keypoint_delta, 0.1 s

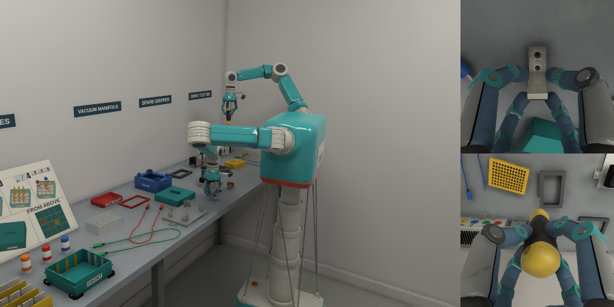R 8 336 2086, -1 100 1, -95 0 -32, 23, tips 0 -15 123, 20 0 122, 0 21 122, -18 0 122. L -64 662 1610, -1 100 0, 62 1 -78, 28, tips 0 21 123, 21 0 123, 0 -21 124, -21 0 124. Base. Camera 1549, 1 27 96, 100 -4 0

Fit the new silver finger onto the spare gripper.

R500500500486499495515499505t502529479i457500460m507459466r535500473 L500500500494500508506500492t500495500i495500500m500506500r506500500 B500500500
